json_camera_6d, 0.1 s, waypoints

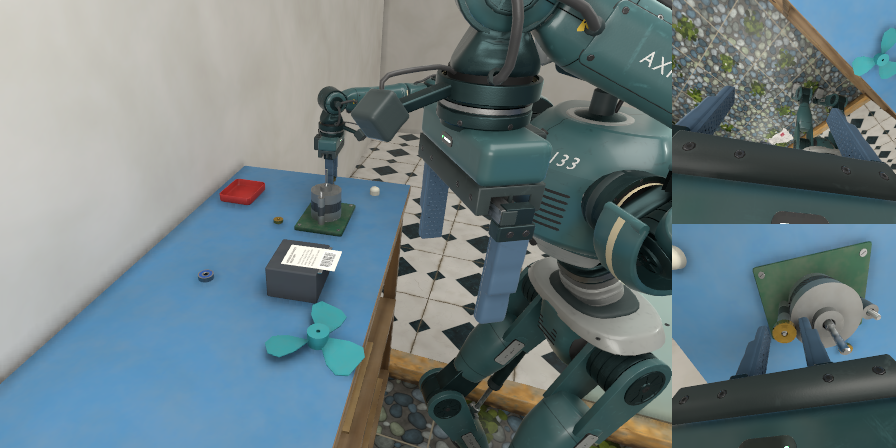R -13 -130 1301, -1 87 49, -22 48 -85, 35. L 101 30 395, -2 87 49, -19 -49 85, 110. Base. Camera 635, 1 -87 -49
{"right": {"position": [-0.013, -0.130, 1.301], "rotation": [0.975, 0.119, -0.186, -0.221, 0.475, -0.852], "gripper": 0.035}, "left": {"position": [0.101, 0.030, 0.395], "rotation": [-0.982, 0.078, -0.172, -0.188, -0.486, 0.853], "gripper": 0.110}, "base": [0.000, 0.000, 0.000]}

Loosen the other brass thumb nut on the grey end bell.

{"right": {"position": [-0.013, -0.130, 1.300], "rotation": [0.557, 0.415, -0.719, -0.831, 0.262, -0.491], "gripper": 0.035}, "left": {"position": [0.100, 0.030, 0.394], "rotation": [-0.982, 0.083, -0.170, -0.189, -0.487, 0.853], "gripper": 0.110}, "base": [0.000, 0.000, 0.000]}
